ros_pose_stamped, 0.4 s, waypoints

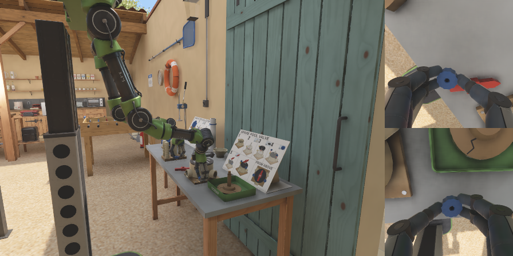R 515 -165 874, 0 -9 -100, 6 -99 9, 21, tips 0 -17 144, 12 21 146, -12 21 146. L 520 234 879, -7 5 -100, 80 -59 -8, 21, tips 0 19 145, 12 -19 146, -12 -19 147. Base. Camera 47 -1151 1329, 39 91 -17, 92 -40 -1
right_pose: {position: {x: 0.5152, y: -0.1652, z: 0.8744}, orientation: {x: 0.999, y: 0.030, z: 0.001, w: 0.043}}
right_gripper: {position: 0.0208}
right_thumb: {thumb_x: 0.0000, thumb_y: -0.0169, thumb_z: 0.1441}
right_index: {index_x: 0.0115, index_y: 0.0210, index_z: 0.1458}
right_middle: {middle_x: -0.0115, middle_y: 0.0209, middle_z: 0.1459}
left_pose: {position: {x: 0.5204, y: 0.2340, z: 0.8791}, orientation: {x: -0.892, y: -0.449, z: 0.019, w: 0.036}}
left_gripper: {position: 0.0207}
left_thumb: {thumb_x: 0.0000, thumb_y: 0.0187, thumb_z: 0.1445}
left_index: {index_x: 0.0115, index_y: -0.0189, index_z: 0.1464}
left_middle: {middle_x: -0.0115, middle_y: -0.0192, middle_z: 0.1466}
base: {forward: 0.0000, left: 0.0000, turn_left: 0.000}

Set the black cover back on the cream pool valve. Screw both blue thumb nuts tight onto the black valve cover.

right_pose: {position: {x: 0.5264, y: -0.1505, z: 0.9511}, orientation: {x: 0.981, y: 0.188, z: 0.004, w: 0.045}}
right_gripper: {position: 0.0058}
right_thumb: {thumb_x: 0.0000, thumb_y: 0.0022, thumb_z: 0.1360}
right_index: {index_x: 0.0115, index_y: 0.0062, index_z: 0.1410}
right_middle: {middle_x: -0.0115, middle_y: 0.0050, middle_z: 0.1408}
left_pose: {position: {x: 0.5334, y: 0.1980, z: 0.9532}, orientation: {x: -0.927, y: -0.373, z: 0.018, w: 0.041}}
left_gripper: {position: 0.0059}
left_thumb: {thumb_x: 0.0000, thumb_y: -0.0003, thumb_z: 0.1365}
left_index: {index_x: 0.0115, index_y: -0.0020, index_z: 0.1404}
left_middle: {middle_x: -0.0115, middle_y: -0.0023, middle_z: 0.1406}
base: {forward: 0.0001, left: 0.0000, turn_left: 0.000}
